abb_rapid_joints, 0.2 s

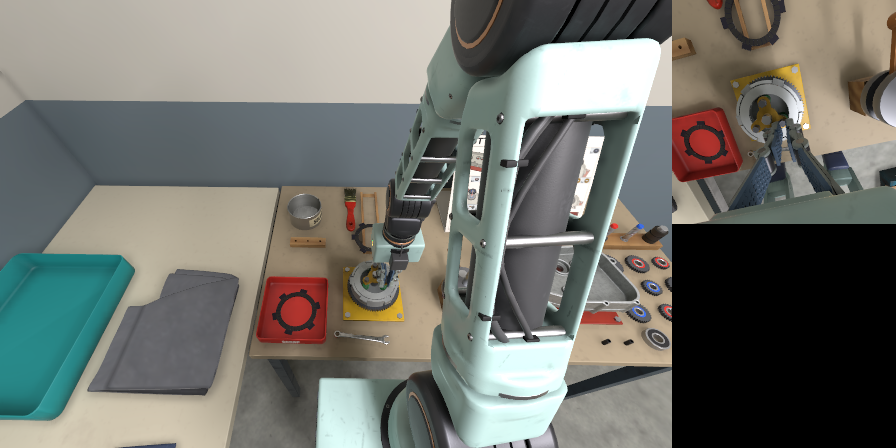R joints -9 22 -6 139 6 20 -4, 345 22 119, 0 0 -100, 3 -100 0, 9. Torso joints 401. Base. Camera -4 137 752, 63 1 -77, 2 -100 0
MoveAbsJ [-9.0,22.0,-5.5,138.6,6.1,19.6,-3.8], vmax, fine, tool0;
g_MoveTo 8.8;
Set_torso [401.2];
Set_base [0.0,0.0,0.0];

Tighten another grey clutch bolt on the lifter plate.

MoveAbsJ [-3.0,21.9,0.5,138.5,-0.5,19.5,-20.7], vmax, fine, tool0;
g_MoveTo 23.8;
Set_base [0.0,-0.1,0.0];
